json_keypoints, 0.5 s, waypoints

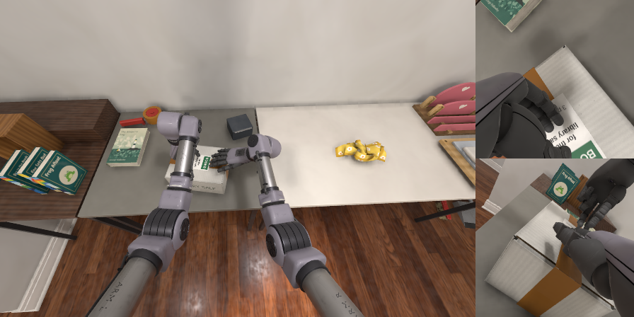R 608 24 107, 2 17 -98, 12 98 17, 25, tips 55 104 74, 30 143 97, 5 146 110, -20 144 98, -44 122 85. L 648 191 161, -4 -56 -83, -13 -82 56, 26, tips 15 -26 124, 22 -67 126, 5 -68 125, -11 -40 66, -27 -38 59. Base. Head 0 58. Camera 229 0 807, 53 0 -85, 0 -100 0
{"right": {"points": [605.4, 2.9, 224.7, 605.5, 1.5, 102.6, 611.2, 45.8, 110.5], "thumb": [55.4, 104.2, 74.1], "index": [30.3, 143.4, 96.8], "middle": [5.0, 145.8, 109.6], "ring": [-20.0, 144.1, 98.0], "little": [-44.3, 122.2, 85.2]}, "left": {"points": [653.2, 258.1, 260.0, 644.9, 172.0, 173.7, 651.1, 209.6, 147.9], "thumb": [15.0, -26.3, 124.3], "index": [22.3, -67.3, 125.7], "middle": [5.0, -67.5, 125.5], "ring": [-11.3, -40.1, 65.8], "little": [-27.0, -37.5, 59.1]}, "base": [0.0, 0.0, 0.000], "head": [0.000, 1.012]}

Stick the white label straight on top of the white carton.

{"right": {"points": [593.8, -93.8, 256.2, 592.9, -97.6, 133.9, 599.4, -50.2, 142.0], "thumb": [55.7, 104.1, 74.7], "index": [30.7, 144.0, 96.2], "middle": [5.0, 152.8, 102.4], "little": [-44.2, 122.3, 85.1]}, "left": {"points": [657.9, 179.4, 251.4, 646.1, 96.9, 161.9, 652.1, 136.3, 137.1], "thumb": [15.1, -25.7, 124.3], "index": [22.4, -67.2, 125.8], "middle": [5.0, -68.4, 125.6], "ring": [-11.4, -40.1, 65.9], "little": [-27.4, -37.8, 58.4]}, "base": [0.2, -0.6, 0.000], "head": [0.003, 1.013]}
